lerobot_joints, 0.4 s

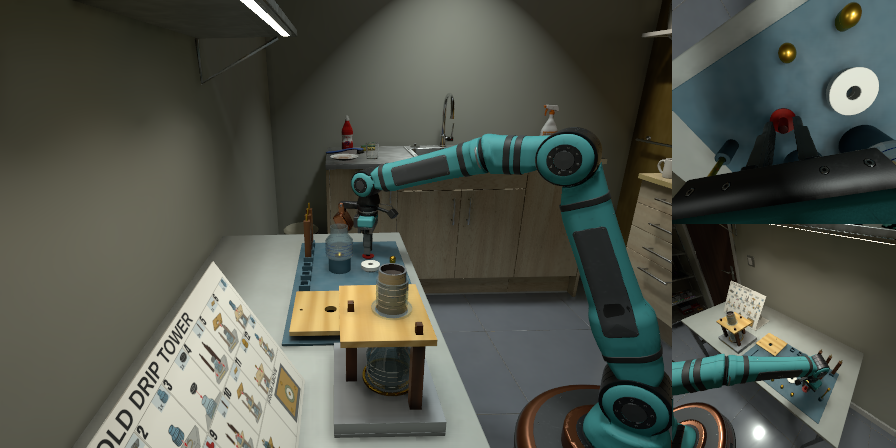R joints 25 18 91 0 72 -22, 750 -317 37, -1 0 -100, 5 100 0, 26. Camera 586 912 562, 20 -92 -33, -98 -21 -2
{"j1.pos": 24.7, "j2.pos": 17.6, "j3.pos": 90.7, "j4.pos": 0.0, "j5.pos": 72.1, "j6.pos": -22.0, "grip.pos": 23}

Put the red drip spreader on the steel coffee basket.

{"j1.pos": 24.7, "j2.pos": 17.1, "j3.pos": 90.0, "j4.pos": 0.3, "j5.pos": 72.8, "j6.pos": -22.2, "grip.pos": 8}
